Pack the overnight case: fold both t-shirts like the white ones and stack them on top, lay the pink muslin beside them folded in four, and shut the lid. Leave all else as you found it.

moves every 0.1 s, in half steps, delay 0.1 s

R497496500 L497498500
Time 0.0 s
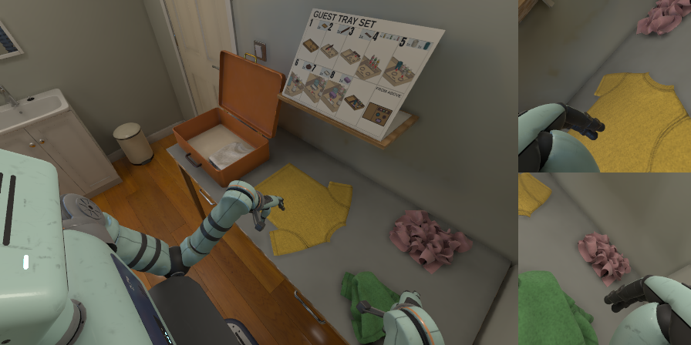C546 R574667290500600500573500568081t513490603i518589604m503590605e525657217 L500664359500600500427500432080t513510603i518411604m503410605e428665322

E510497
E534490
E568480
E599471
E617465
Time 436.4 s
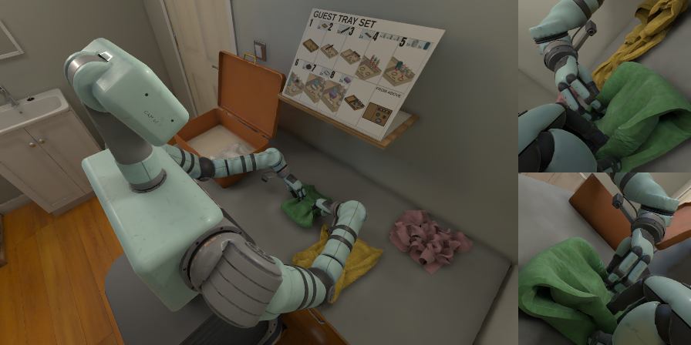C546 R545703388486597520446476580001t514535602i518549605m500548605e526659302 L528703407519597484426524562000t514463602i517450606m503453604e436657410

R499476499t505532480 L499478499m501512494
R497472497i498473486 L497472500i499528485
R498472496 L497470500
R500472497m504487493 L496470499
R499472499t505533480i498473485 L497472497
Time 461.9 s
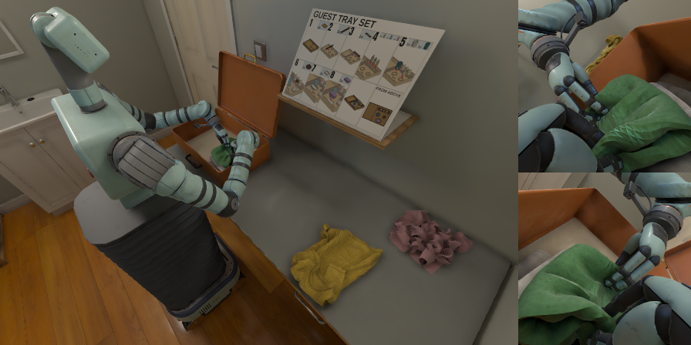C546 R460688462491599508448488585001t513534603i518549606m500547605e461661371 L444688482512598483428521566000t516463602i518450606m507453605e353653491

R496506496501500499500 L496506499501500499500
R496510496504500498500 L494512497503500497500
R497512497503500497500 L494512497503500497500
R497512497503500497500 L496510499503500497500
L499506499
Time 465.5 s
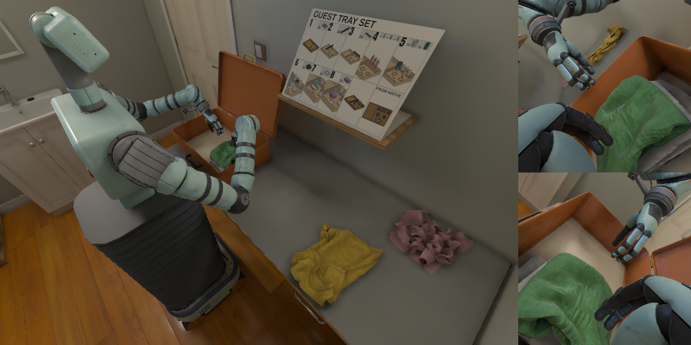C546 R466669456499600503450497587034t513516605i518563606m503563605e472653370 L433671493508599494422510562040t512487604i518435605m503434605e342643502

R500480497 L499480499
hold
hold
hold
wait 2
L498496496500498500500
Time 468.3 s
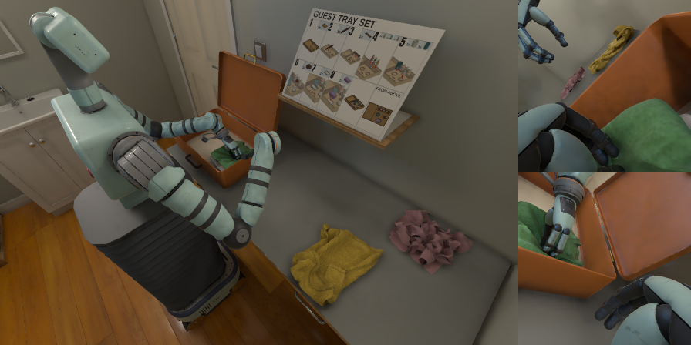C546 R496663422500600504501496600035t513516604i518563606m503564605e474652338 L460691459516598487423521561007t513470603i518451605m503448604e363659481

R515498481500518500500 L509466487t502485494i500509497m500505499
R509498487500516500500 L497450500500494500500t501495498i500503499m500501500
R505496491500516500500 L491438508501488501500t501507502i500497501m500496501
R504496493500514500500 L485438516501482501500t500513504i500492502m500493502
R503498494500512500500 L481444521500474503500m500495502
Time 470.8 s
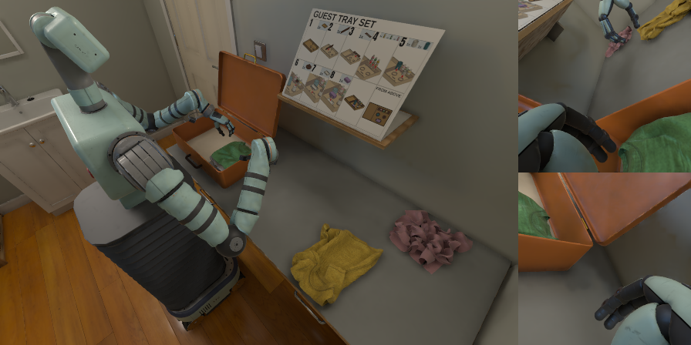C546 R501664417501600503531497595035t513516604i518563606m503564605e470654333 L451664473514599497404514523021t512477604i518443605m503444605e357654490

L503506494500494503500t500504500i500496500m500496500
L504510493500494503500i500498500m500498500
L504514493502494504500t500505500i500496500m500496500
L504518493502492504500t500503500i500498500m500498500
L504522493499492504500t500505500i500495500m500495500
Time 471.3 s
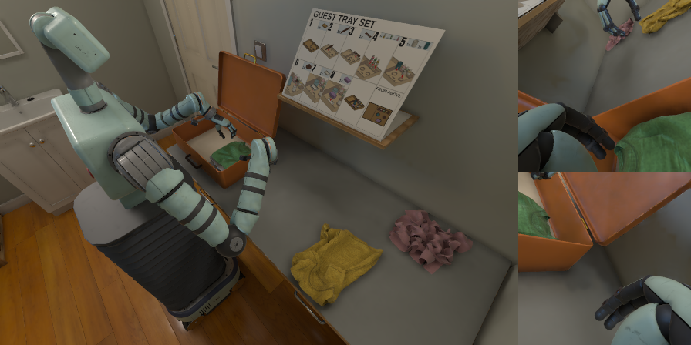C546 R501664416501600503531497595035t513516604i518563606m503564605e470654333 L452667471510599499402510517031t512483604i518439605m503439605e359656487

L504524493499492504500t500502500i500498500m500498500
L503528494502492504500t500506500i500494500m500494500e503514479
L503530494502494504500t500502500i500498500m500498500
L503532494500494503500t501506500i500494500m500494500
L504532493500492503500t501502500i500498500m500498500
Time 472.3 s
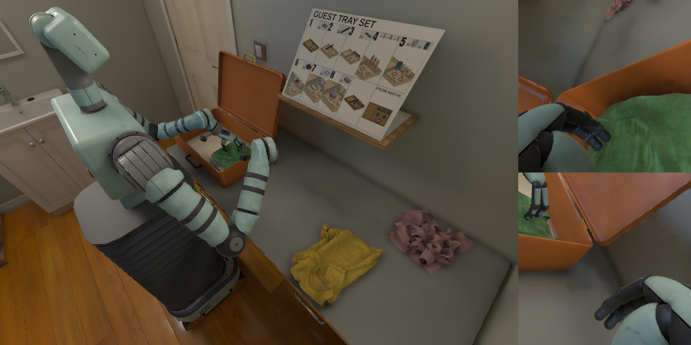C546 R501664416501600503531497595035t513516604i518563606m503564605e470654333 L455686468502600500400502501053t512494604i518427605m503427605e361661478

L499524499
L497512500
hold
hold
R499498501
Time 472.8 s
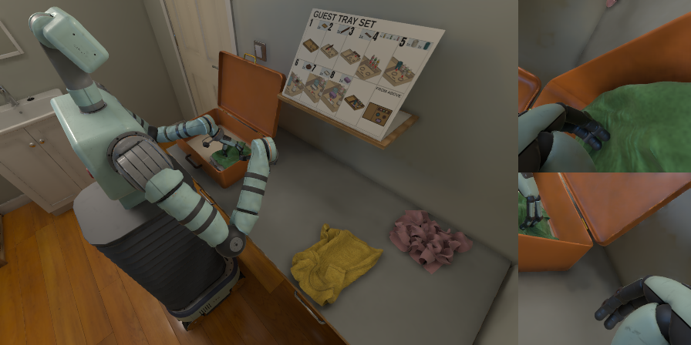C546 R501664417501600503531497595035t513516604i518563606m503564605e470654333 L455691468501600500400501497055t512494604i518427605m503427605e360662476

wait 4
L497502500500500503500
L496504502m501499501
L488504505
L479506511499502501500
L477506514500506503500
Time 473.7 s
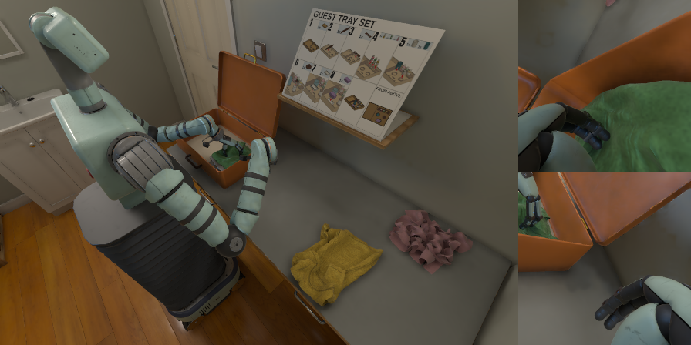C546 R501664416501600503531497595035t513516604i518563606m503564605e470654333 L454691468500600500400500497055t513494604i518426605m504426605e360662476

L475504516t500501501i500503500m499503500
L481492512500502503500t500502501
L489478506t500501500m499503500
L495468503t500496500i500503501m499500500
L496462502500498500500t500482498i499510500m500503499
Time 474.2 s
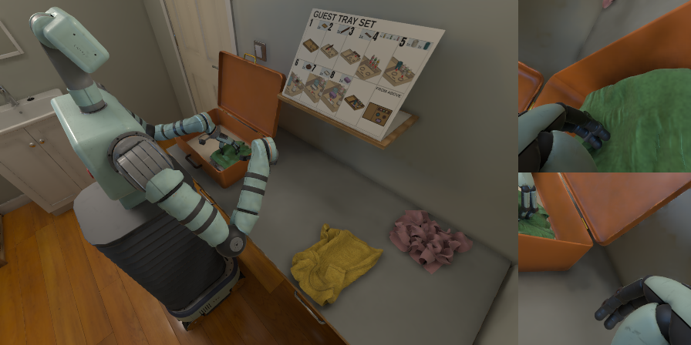C546 R501664417501600503531497595035t513516604i518563606m503564605e470654333 L450690470499600500400499500055t513495605i518427605m504426606e356662479

L496464502t502468493i499519497m500509498
L495466503500496497500t502466490i499523495m500514498
L495466506500496497500t499512501i500493500m500501500
L492466509501496499500t498520504i501489502m500500501
L492466509501494499500t498524504i501486502m500496501
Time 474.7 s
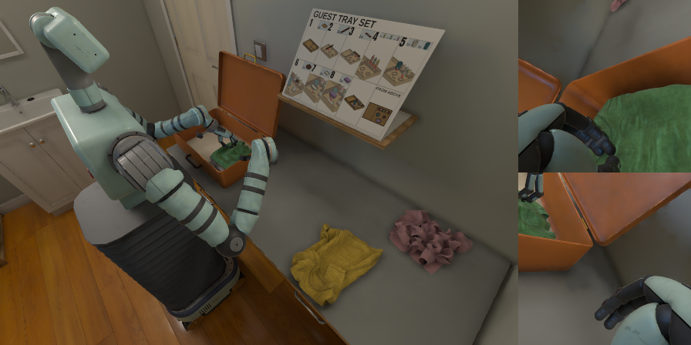C546 R501664417501600503531497595035t513516604i518563606m503564605e470654333 L450681472501600500400501497012t514465600i517446603m504436604e357660481

L491468510500494497500t500508501i501498501m500501501
L491468513500496497500t500504500i500499500m500500501
L491468513500496497500t500500501i500502500m500502500
L489468515500496497500t500499500
L488470516501496499500t500497500i500502500m500503500
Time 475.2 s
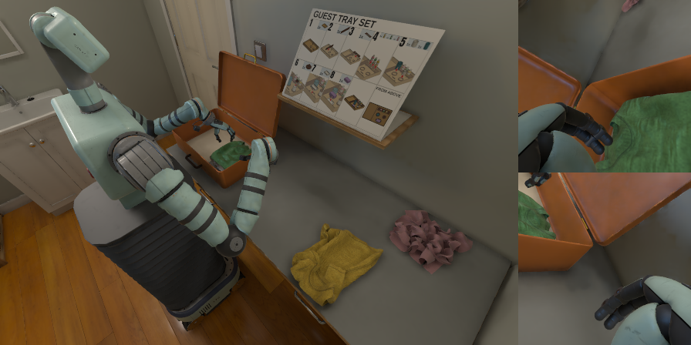C546 R501664417501600503531497595035t513516604i518563606m503564605e470654333 L448672475503600500400503492041t513488604i518434605m504434605e357659484

L487470518500496500500t500493499i500504499e499496507
L487472518499496499500t500498500i500502500m500502500
L488478513500496497500t500495500i500503500m500502500
L491484510t500501501i500500501m500501500
hold
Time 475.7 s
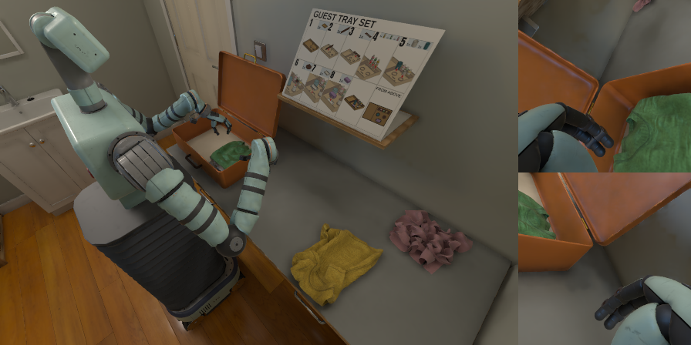C546 R501664417501600503531497595035t513516604i518563606m503564605e470654333 L445665479505600500401505489033t513483604i518438605m504437605e356658486

L497494500t500502500i500499500
hold
hold
hold
B500496500
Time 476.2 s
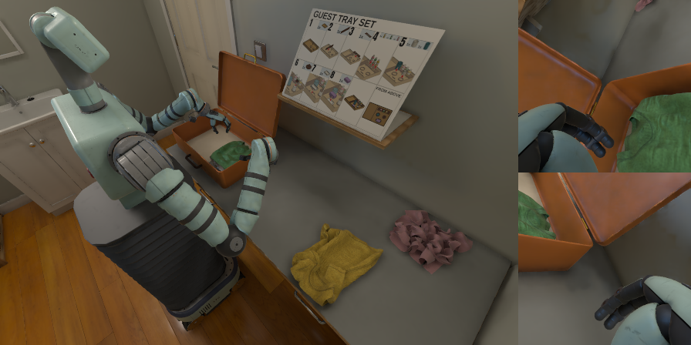C546 R501664417501600503531497595035t513516604i518563606m503564605e470654333 L445664480505600500401505488034t513484604i518437605m504437605e356657486

B499488500
B498480500
B497472500
L505496491 B496464500
B495457500
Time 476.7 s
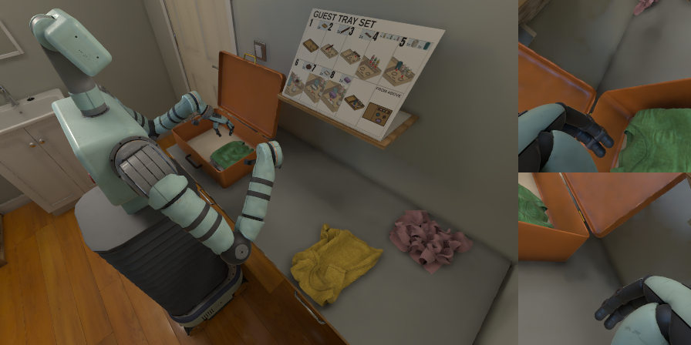C546 R508664407501600503531497595035t513516604i518563606m503564605e477654322 L452665470505600500401505488034t513484604i518437605m504437605e363657476

B495451500
B495446500
B494441500
B494437500
B493434500
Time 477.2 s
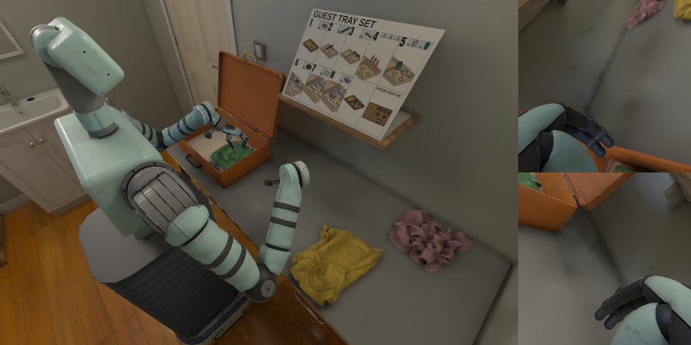C546 R526664382501600503531497595035t513516604i518563606m503564605e495654298 L470665446505600500401505488034t513484604i518437605m504437605e381657451

B493432500
B493431500
B493430500
B493432500
B493434500
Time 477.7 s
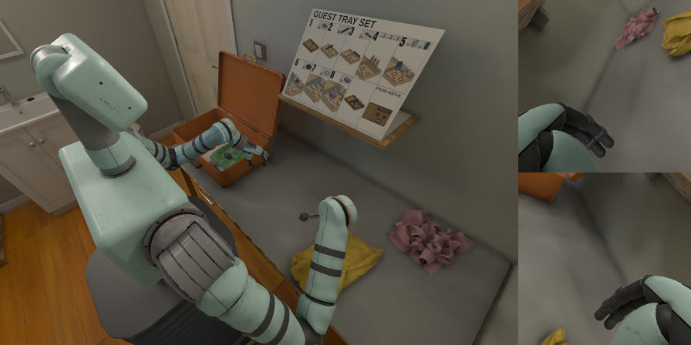C546 R549664350501600503531497595035t513516604i518563606m503564605e518654267 L493664414504600501401505488034t513484604i518437605m504437605e404657420

B494437500
B494442500
B494446500
B495452500
B496459500
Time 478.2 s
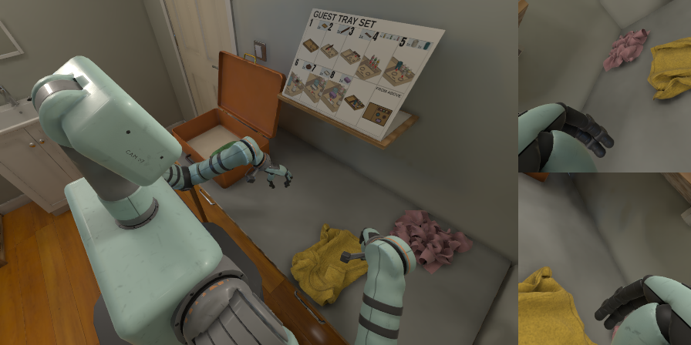C546 R566664327501600504531496595035t513516604i518563606m503564605e533654246 L510664390504600501401504488034t513484604i518437605m504437605e419657399

B497465500
B497473500
B498481500
B499489500
hold
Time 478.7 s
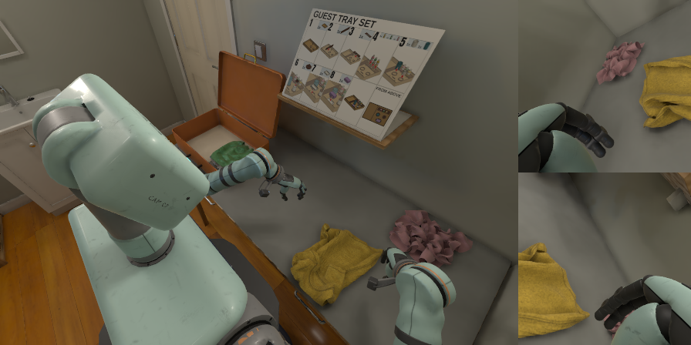C546 R575664314501600504531496595035t513516604i518563606m503564605e544654232 L519664378504600501401504488034t513484604i518437605m504437605e429657385

hold
L496498502
hold
hold
R511504512500504500500m500499500 L511502497500494500500
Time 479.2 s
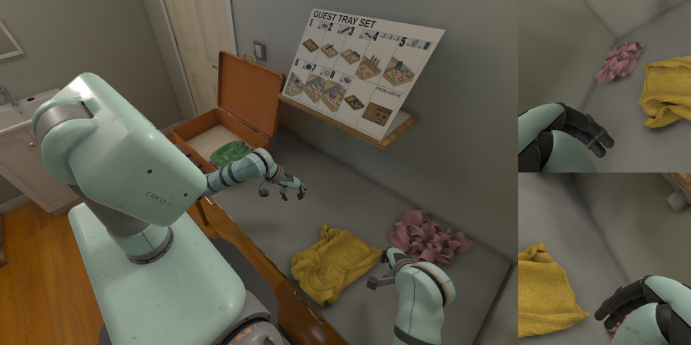C546 R575664314501600503531497595035t513516604i518563606m503564605e544654230 L519665378505600500401505488034t513484604i518437605m504437605e430657384

R520510531500508500500 L523510499500486500500i500501500
R527518548500514500500 L535518499500480500500
R531526558501518499500t500501500i500499500m500499500 L544524499500478500500t500499500m500501500
R531530558501518499500 L545528498500476500500
R528532552500518497500i500498500 L542532495500474500500
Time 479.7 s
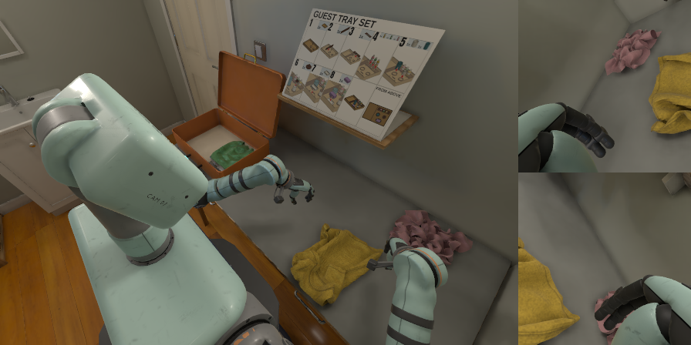C546 R583671327500600503543497590033t513516605i518562606m503562605e546656243 L529671378503600501404504471033t513484604i518438605m504438605e439659378

R527534548500518497500t500501500i500499500m500499500 L541534491501472499500i500501500
R524536545501518499500i500499500 L539536489501474499500i499500500e533500478
R519538541501518499500t500501500 L538538488500474500500t500495500i500503500m500502500e532492491
R515540537501518499500 L536538490500474500500t500499500i500501500m500501500e534486501
R512542532501518499500m500499500 L536542487501474499500t500495499i500503499m500502499e536480508
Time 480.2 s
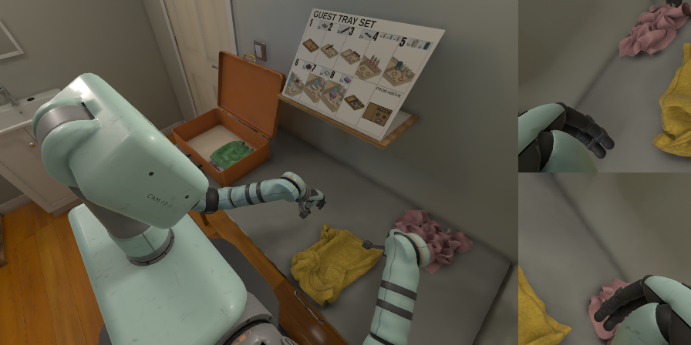C546 R589680338501600503556497583031t513517605i518561606m503561605e544657254 L539680375503600501414503450029t513481604i517440605m504439605e446659373

R510544528499518499500 L534544483501476499500t500501500i500499500m499500500e540478506
R507548525499518499500 L534546480500478500500i500499500m500499500e542480495
R505552521501518499500 L534552480500478500500m500499500e543488479
R502556513501516499500 L523554486501482499500
R500556506501512499500 L511554491500488497500
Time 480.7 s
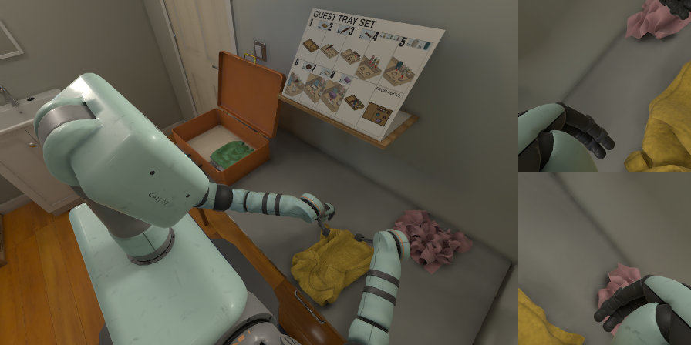C546 R592697345502600502570497571031t513517605i518561606m503560605e540659263 L550696371502600503428504431029t513481604i518439605m503439605e459654370

R497544503 L501546496499494499500
R497530500 L497532500
R496514499 L497514500
R497502500 L497502500
hold
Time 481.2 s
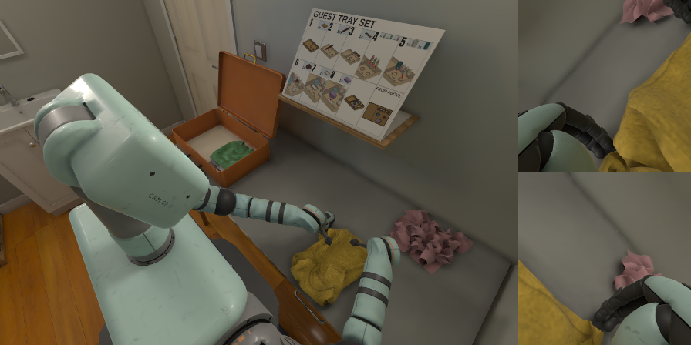C546 R592704346502600503572496569030t513518604i518561606m503560605e539660264 L550704370502600502430503429029t513481604i518439605m503439605e460655368

Lt500501500
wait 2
L497498500
R497500500t500501500
L496500502
R499500499499500499500
R500502500 L496500504
R499502501 Lt498502500
L497502503501498499500
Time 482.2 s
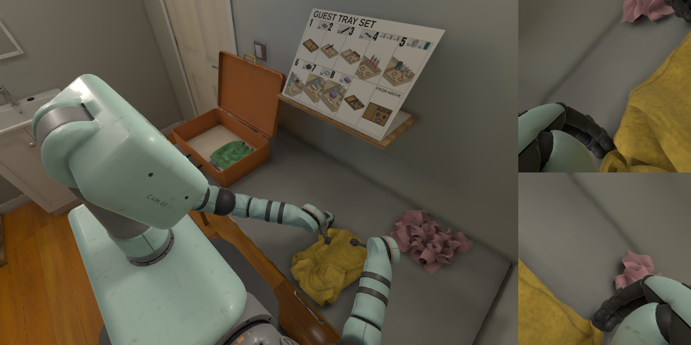C546 R592705346503600502572497569030t513518604i518561606m503560605e539660264 L550704371502600502430503429030t514482604i518439605m503439605e459655369

hold
L497502500500500500500
hold
Lt497501501
R499504499
hold
L499504501t496502500
Lt496502500
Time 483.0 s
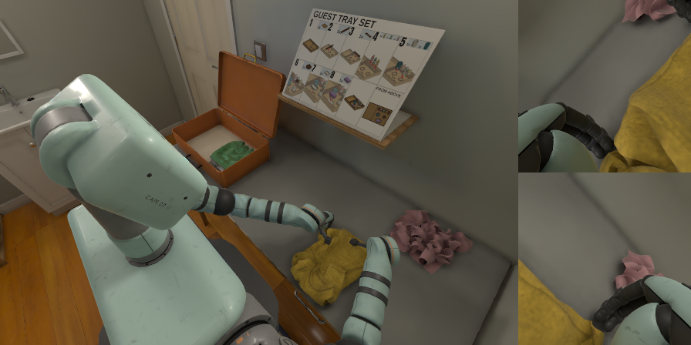C546 R592705346503600502572497569030t513518604i518561606m503560605e539660264 L550704371503600502431504428029t514481605i518439605m503439605e459655369

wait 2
R497504500t500501500i500498499 L494504500t499499500
R496506499t501509498i499493498m500497499 Lt500491498i500505499m500502499
R496506496t500502500i500497500m500498500 L494504500t499498500i500501500m500502500
Ri500497500m500496500 L494504500t499496500i500503500m500507500
R499504499t500497501i500498501m500496501 L494504500i500503501m500503501
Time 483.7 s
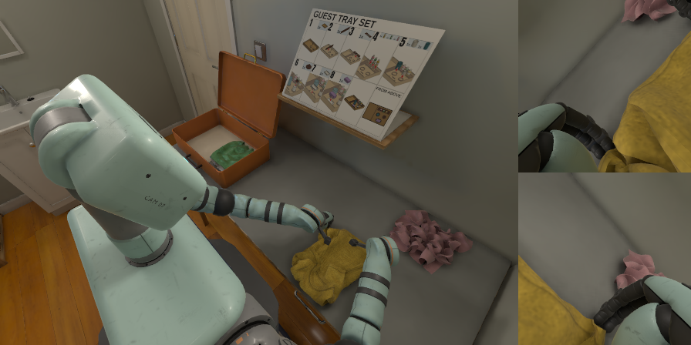C546 R592705345502600502572497569024t512521604i518556605m503559605e538660264 L549705371503600502430504428024t514478604i518442605m503440604e459655368

R497504497i500496500m500496500 L494504500t499495500i500506500m500505500
R496506496i500496500m500495500 L494504500t499497500i500505500m500504500
R496506496i500495500m500495500 L494504500t498497500i500505500m500505500
R496506496i500496500m500495500 L494506500t498497500i500504500m500504500
R496506496i500495500m500495500 L494506500t498497500i500505500m500505500
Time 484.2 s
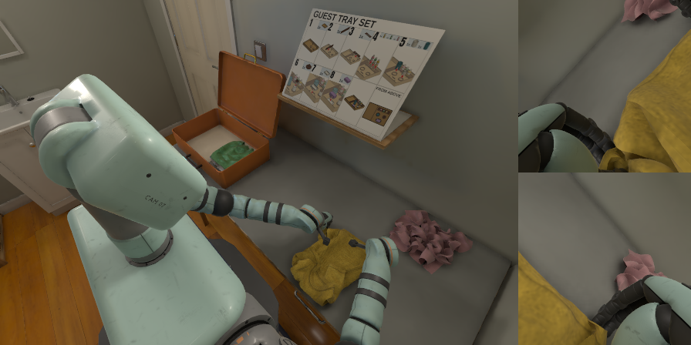C546 R591705345503600502572497569017t512522604i518552605m503552605e538660263 L549705370503600502430504428014t515475604i518448605m503447605e458656368

Ri500495500m500495500 Lt498497500i500505500m500505500
Ri500495500m500495500 L496504502t498497500i500505500m500505500
Ri500494500m500495500 Lt498496500i500506500m500505500
Ri500494499m500495500 Lt498496500i500506500m500505500
Ri500494499m500494500 Lt498501500i500507499m500505500
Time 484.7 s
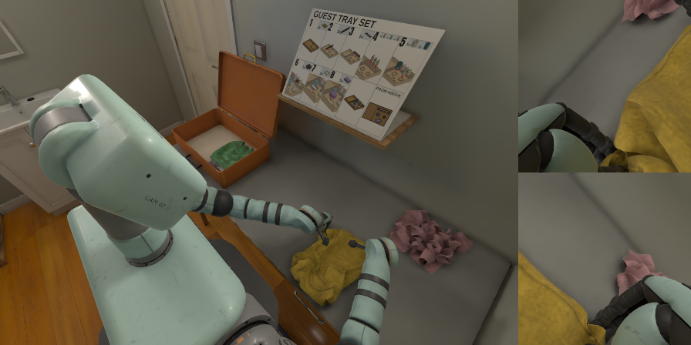C546 R591705345503600502572496569008t512523604i518544606m503544606e538661263 L548704370503600502430504428005t515472605i518454606m503455605e457656368

Ri500495498m500494500 Li500507498m500506500
Rt502514497i499490496m500495497 Lt498494498m500502499
Rt503529488i497482490m501491493 Lt500478492i498514494m501506496
R497504497t505538480i496477485m501489491 Lt502465483i497523488m501510493
Rt505536481i495477485 Lt504460476i496527483m501512492
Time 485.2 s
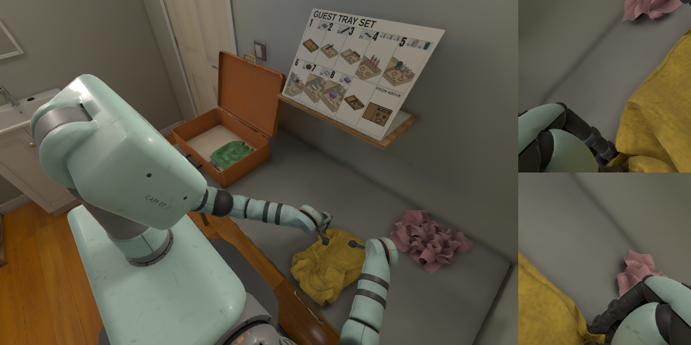C546 R591705345503600502572497569000t513527603i518538604m503537604e538661263 L548705370503600502430504428001t515472605i519458606m504459605e457656368

Rm501489494 Lt504460476
Ri496476484 Li496527483
Rt506536479i495475483m501487492 Lm501512493
Li496529482
R496490499 L495492503503504500500
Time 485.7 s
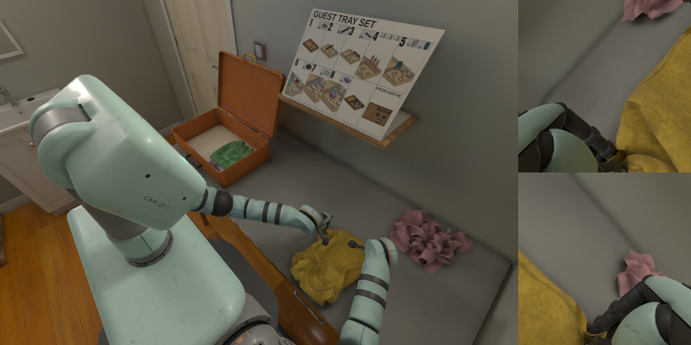C546 R591705345503600502572497569000t513529603i518539604m504537604e538661263 L548705370503600502430504428000t515470604i518457606m504460605e457656368

R491474495501500499500t505536479 L491476508503506500500t504461476m501512492
R485456492504500496500 L486456509503510497500e480496525
R480440490504498496500 L479442511504514496500e475494534
R475436489504498496500t505537479 L475438513505514494500e473496533
R475438489505498494500 L474440514505510494500e473498530
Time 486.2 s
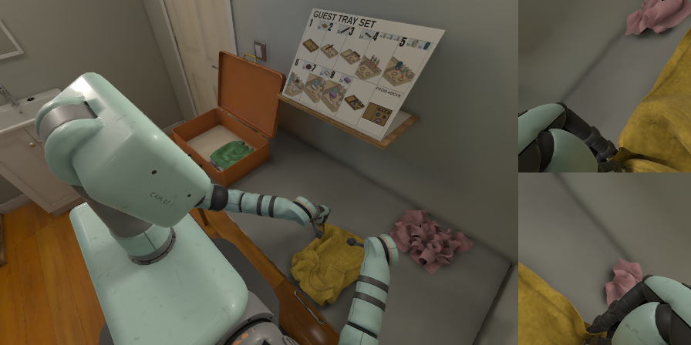C546 R587693343506600505571492570000t513529603i518539604m504537604e535662259 L544693373506600506424508436000t515470604i518457606m504461604e451656375

R474442487507496495500 L474442517505508494500
R471444487507494495500 L474444520505506494500
R467446486507496493500 L470446521505506494500
R464444486507496493500 L467446522505504491500
R461446487507494493500 L466446520505504491500
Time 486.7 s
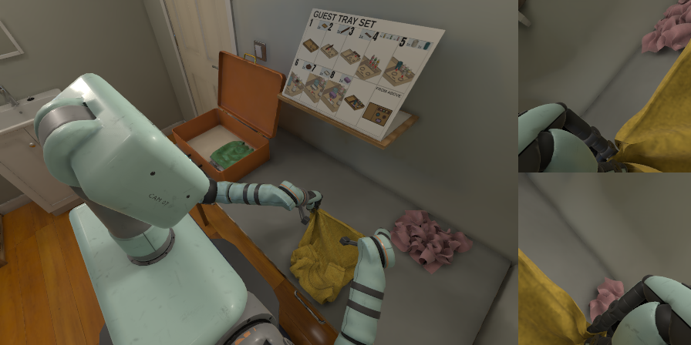C546 R579678339511599512568483572000t513530603i518539604m504537604e531665254 L537678379513599510421517442000t515470604i518457606m504461604e442655382

R463446488508494494500 L467446522507504493500e472488528
R465446491507496495500 L469446520507504493500
R470444495505496494500 L471444517507506493500
R474444496507496493500 L473444516507504493500
R476442497509496492500 L472442513507502490500
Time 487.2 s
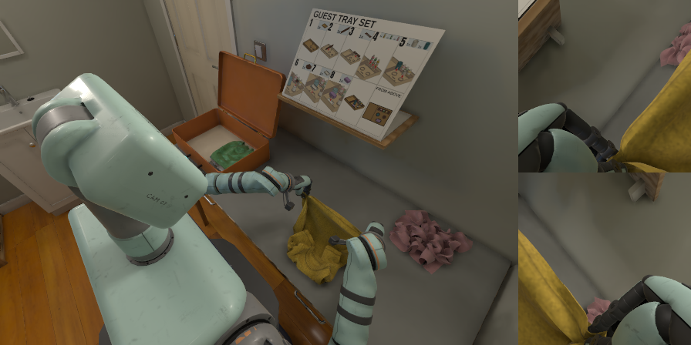C546 R571665338516597519563475573000t513530603i518539604m504537604e529666253 L530665384521597515420525446000t515470604i518457606m504461604e436653387

R476442500511498491500 L472440510508502488500
R477440501511498491500 L474440509508502488500e480486520
R479440503511498491500 L474440509508502488500e483486519
R479440503511498491500 L473440506508502488500e485488516
R480438504511498491500 L475438507508502488500e487488515
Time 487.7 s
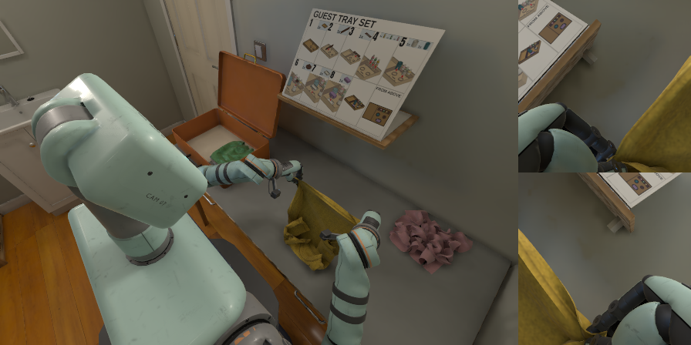C546 R565649338524593529559463572000t513530603i518539604m504537604e528666256 L523649387532593521422538450000t515470604i518457606m504461604e430650392

R482438505511498491500 L478438507507502490500e491486513
R482438505511498491500e521488522 L479438505507500490500e495484514
R485438505511498491500e536482516 L482438505508500488500
R488438505512500492500e532482521 L486438506509502487500
R490438505512500492500 L488438508509502487500
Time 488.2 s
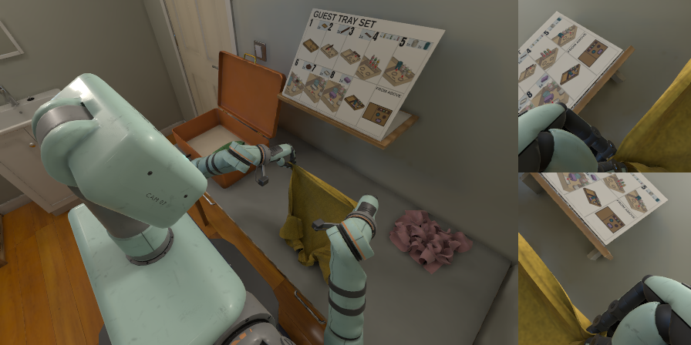C546 R561630341531586539554450567000t513530604i518539604m504537604e534663263 L518630389543586527427551455000t515470604i518457606m504461604e427646397

R490436505512500489500 L488436508509500487500
R490436505512500489500 L488436508509498487500
R490436505512500489500e521480530 L489436506509500487500
R492438503512500489500e530474524 L492438506509500487500
R496452502509500492500e528478514 L495450503507500490500
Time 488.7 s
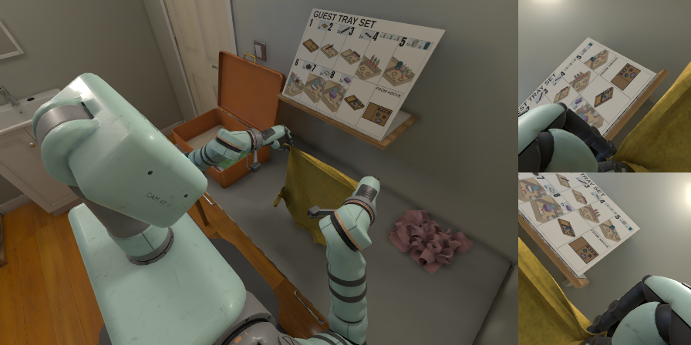C546 R559615343539579548549439562000t513530604i518539604m504537604e537659271 L515615392552579533433562459000t515470604i518457606m504461604e429642400

R497468500507500495500e523484504 L496468502504500493500e512506495
R496476499505500497500e516488503 L498474496503500494500e536546457
R496478499505500497500e510492507 L498476496504500496500e565578413
R497478497504500496500 L500468497505500494500e603590358
R497478497504500496500 L497470500504500493500e634574306
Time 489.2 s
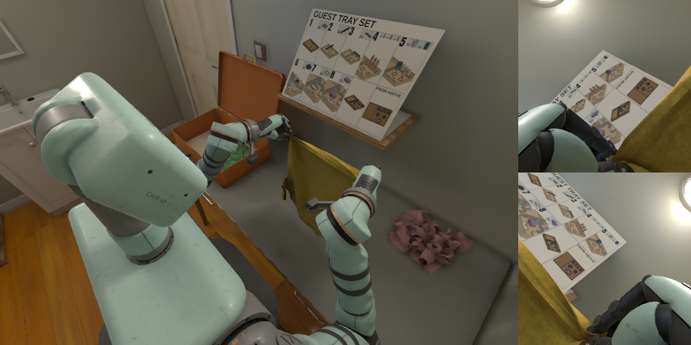C546 R558607344542574552546433558000t513530604i518539604m504537604e542654274 L515606393557574535437567462000t515470604i518457606m504461604e437649392

R499476499505500497500 L496484502503498497500e615534321
R499472499505500497500 L497484500503496497500
R496476499 L497480503503498497500
R495488503501500499500 L496486504
R495494503 L495494503501498499500
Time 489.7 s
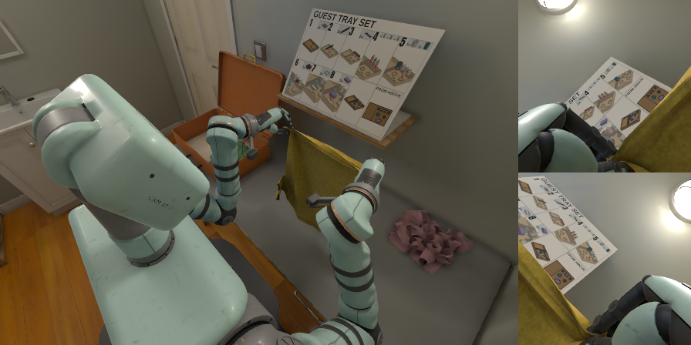C546 R558601344544571555545430556000t513530604i518539604m504537604e544652278 L515601393560571537439570463000t515470604i518457606m504461604e460657361

hold
hold
hold
R500498497
R500498497
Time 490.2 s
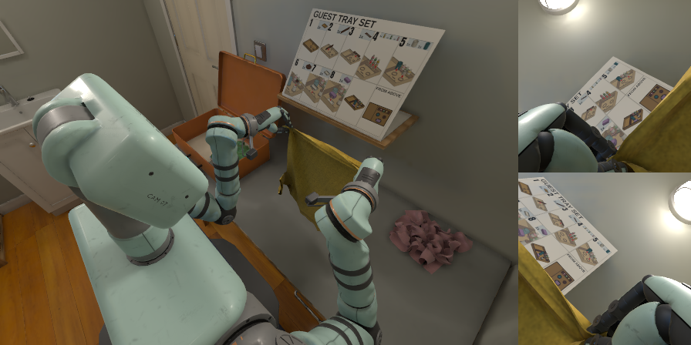C546 R558601344544571555545430555000t513530604i518539604m504537604e544652278 L515601393560571538440571463000t515470604i518457606m504461604e460657361

hold
hold
hold
hold
hold
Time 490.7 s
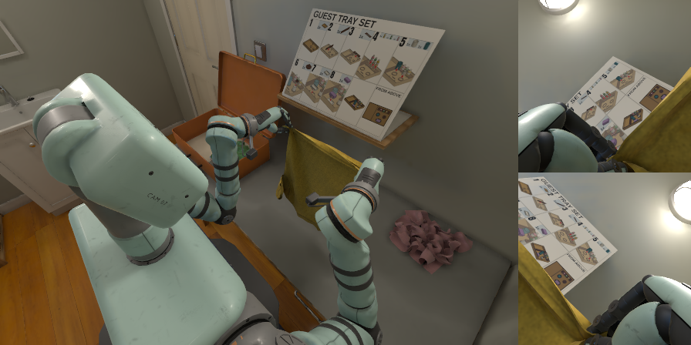C546 R558601344544571555545430555000t513530604i518539604m504537604e544652278 L515601393560571538440571463000t515470604i518457606m504461604e460657361

hold
hold
hold
hold
hold
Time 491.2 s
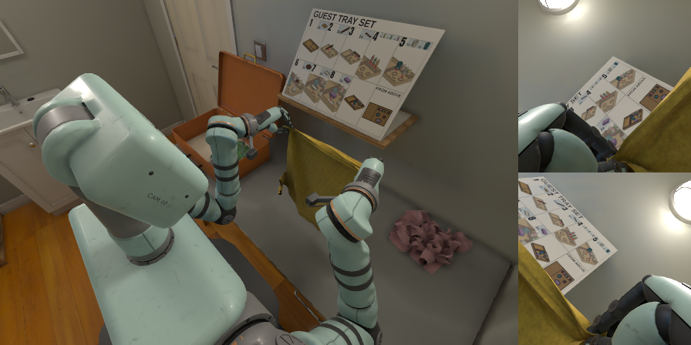C546 R558601344544571555545430555000t513530604i518539604m504537604e544652278 L515601393560571538440571463000t515470604i518457606m504461604e460657361

hold
hold
hold
hold
hold
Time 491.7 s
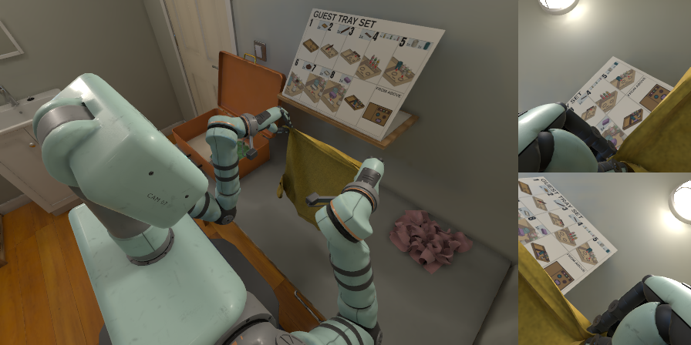C546 R558601344544571555545430555000t513530604i518539604m504537604e544652278 L515601393560571538440571463000t515470604i518457606m504461604e460657361

hold
hold
hold
hold
hold
